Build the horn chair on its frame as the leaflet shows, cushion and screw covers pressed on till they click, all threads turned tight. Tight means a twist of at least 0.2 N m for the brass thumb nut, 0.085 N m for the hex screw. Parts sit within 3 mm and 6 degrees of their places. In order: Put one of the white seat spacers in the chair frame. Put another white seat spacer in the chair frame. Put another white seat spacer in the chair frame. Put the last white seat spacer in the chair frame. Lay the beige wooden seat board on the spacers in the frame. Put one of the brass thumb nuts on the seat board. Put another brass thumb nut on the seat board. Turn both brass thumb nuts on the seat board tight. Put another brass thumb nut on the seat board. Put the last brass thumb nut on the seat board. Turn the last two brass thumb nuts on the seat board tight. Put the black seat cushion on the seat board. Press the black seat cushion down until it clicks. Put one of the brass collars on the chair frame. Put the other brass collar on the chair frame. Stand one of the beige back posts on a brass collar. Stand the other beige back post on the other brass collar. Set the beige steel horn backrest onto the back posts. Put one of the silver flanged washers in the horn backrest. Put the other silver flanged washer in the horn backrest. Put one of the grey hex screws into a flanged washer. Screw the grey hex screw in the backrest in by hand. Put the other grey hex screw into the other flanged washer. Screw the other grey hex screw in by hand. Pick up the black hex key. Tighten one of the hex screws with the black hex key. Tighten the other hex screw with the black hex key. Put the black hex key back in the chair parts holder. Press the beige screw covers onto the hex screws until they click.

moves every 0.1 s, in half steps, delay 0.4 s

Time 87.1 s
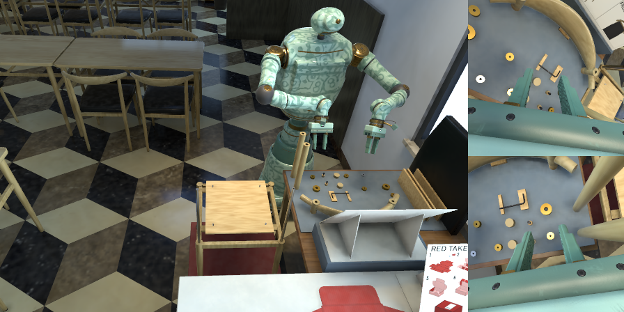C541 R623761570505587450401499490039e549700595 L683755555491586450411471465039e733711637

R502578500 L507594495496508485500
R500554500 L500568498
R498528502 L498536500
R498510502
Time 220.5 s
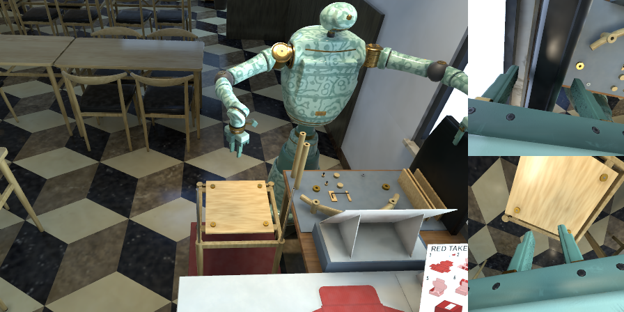C541 R516738534500600501566500425036e500684604 L770717537500600500400500495080e750663607

L500498502500500500460
R494498499497498504500 L502496502500500500490
R463502490493488521500 L500476502500500500490
R427504477488478541500 L500454502500500500490
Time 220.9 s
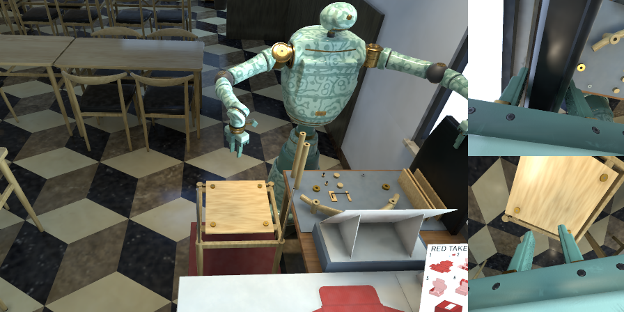C541 R516738534500600501566500425036e500684604 L770720537500600500400500495042e750664607

R394496464485468562500 L498436500498500500500
R373482455482458578500 L498426498
R376458451485452587500 L498426500
R388436451490450592500 L500428500
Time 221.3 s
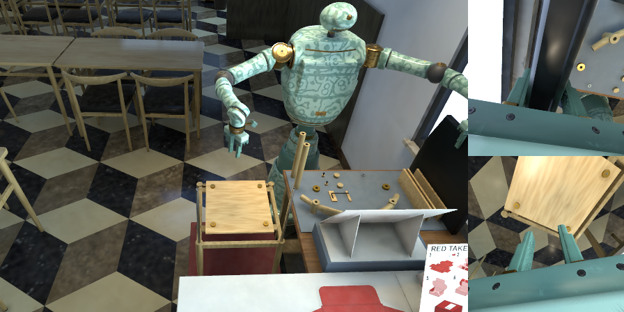C541 R511738532490599497570505429036e500685604 L770717537499600501400500495041e750662606

R410418450496452594500 L500430500
R432406451500454595540 L494432499
R458396453504456596540 L475434502497500506500
R482392457508458596540 L451438503496502514500
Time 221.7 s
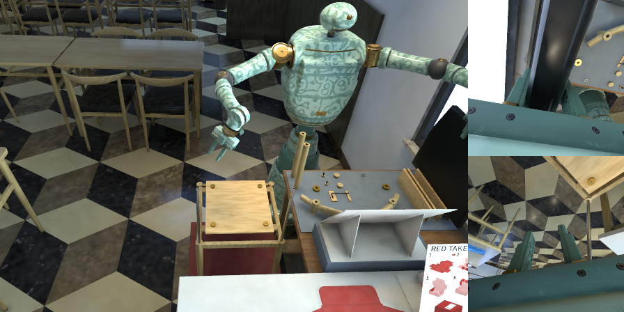C541 R486733522442578476576541450036e499685606 L769703537499600501400499495041e748656605

R508392461511462599519 L422456505495504521500e509478520
R532394464511464599500 L404476506496502526500
R555402470511468599500e496486501 L398490507498502526500
R577408475511472601500 L396496509496504524500
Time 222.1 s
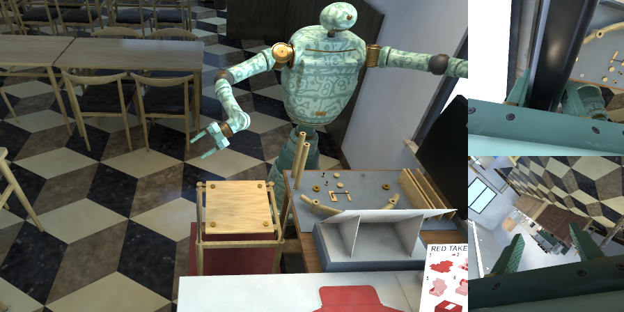C541 R473713511417528452544586474091e498684607 L766689537496600501400496495041e746650604

R596424482509474600500 L396502509497504522500
R611438490505476602500 L395506511501502520500
R623454500503480604500 L396508509501502520500
R632472508499482603500 L394510508499504518500
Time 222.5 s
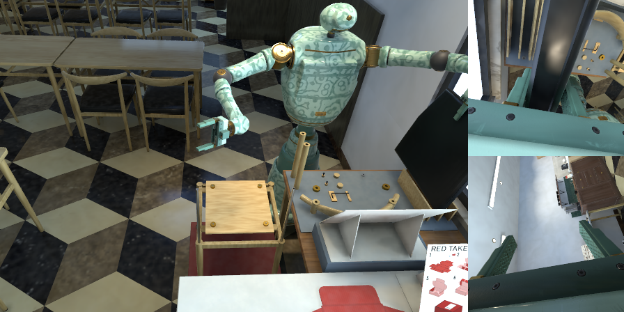C541 R481691504431476432479597487095e498682607 L746685538478597499403478497041e750649609

R639490519495484602500 L395512511501504518500e500512498
R641506529489486599500 L397514511504502517500e495506491
R637522541483486597500 L400514509502502514500e494506489
R631538546480486594500 L400514509500502514500
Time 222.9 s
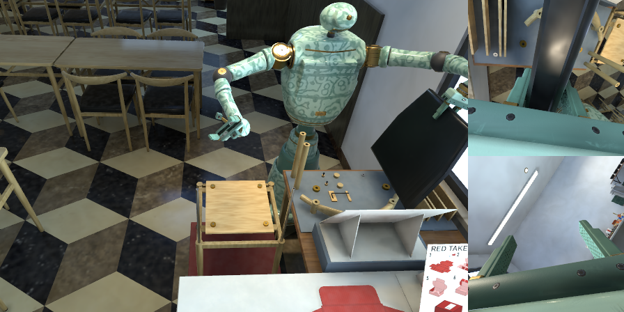C541 R505679502474442422420558483095e497681607 L724687540465594498406465498041e752653611

R621552555474486589500e501490496 L399516511502502512500
R614564560471486587500 L399518511502502512500
R604574564465486584500 L400518509502504512500
R593586569461486583500 L400518509502504512500
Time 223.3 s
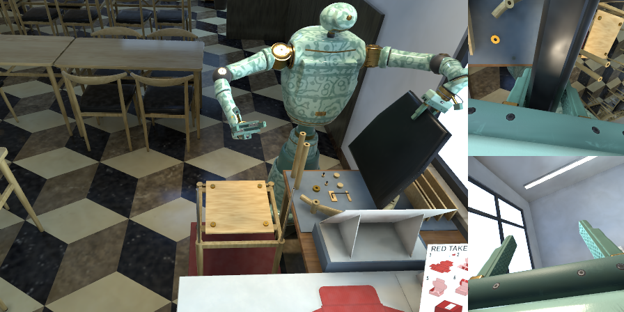C541 R535681508527437427404490473095e497681607 L702691542456590499410456499041e751655609

R575596568455488584500 L403518510e474508468
R555600563453490582500 L409516511501500508500e474504470
R537588550459492569500 L428512509501502508500
R523566538468492552500 L448508506
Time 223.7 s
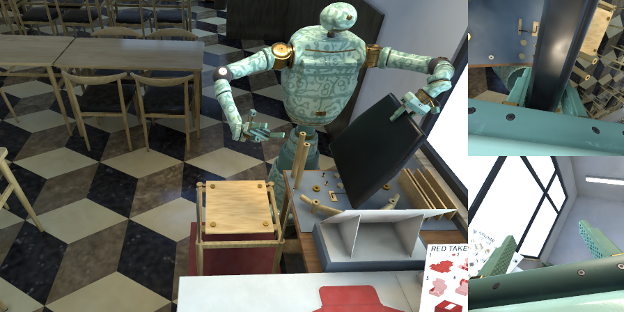C541 R559695521569453444433430476095e497680606 L681696543450587499413450500041e747657603

R511536520481496530500 L473502504
R505512509
L500494502501500506500
R500498502
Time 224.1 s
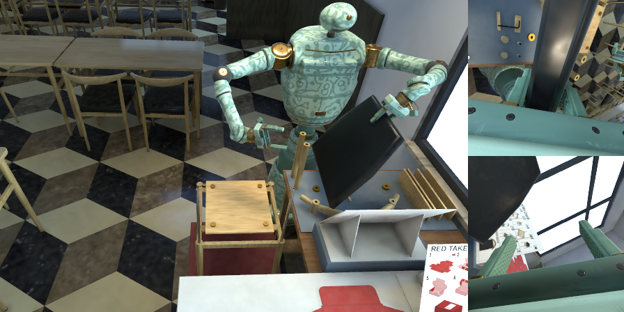C541 R569715532589482459480402500095e497679607 L664700545448585500415448501041e741658597

L500496502
hold
R500488502e499496504 L498484502499500506500e500520500
R500470502e498488512 L500466502e496528497
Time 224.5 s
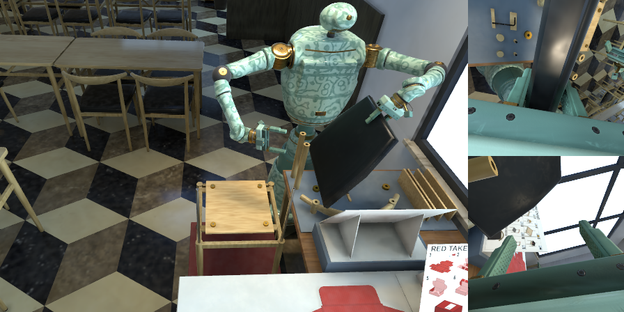C541 R571718534591487461488401505095e497679607 L662700545447585501415447501041e741659597

R500456502e497482518 L500452502e492522499
R500450502e497476518 L499446504e488510498
R500452502e500474516 L498450502e488500498
R500462502e502476510 L500460500e488496500
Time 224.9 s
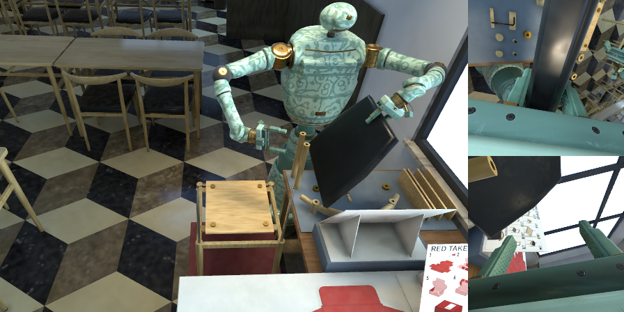C541 R571716534591487461488401505095e497678608 L662698545447585500415447501041e741661596

R500480500e505486507 L500476500e490502500
Re503500505 Le492512499
hold
hold
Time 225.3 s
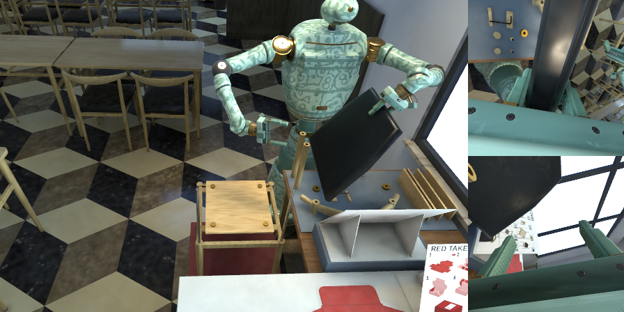C541 R570706534591487461488401505095e497672612 L662688545447584500416447501041e738661596

hold
hold
B499501505
R500498502 B494501518
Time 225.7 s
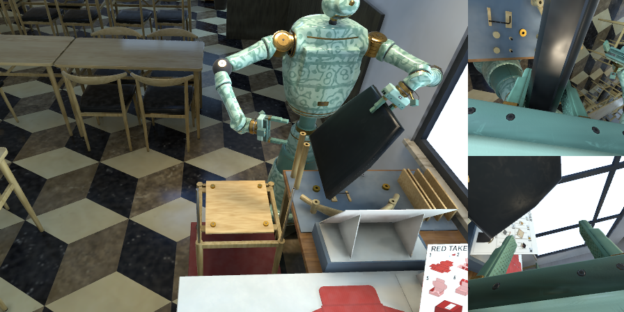C541 R571704534591487461488401505095e497673612 L662687545446584501416446501041e737662596

B488501536
B483501550
B481501556
B482502553
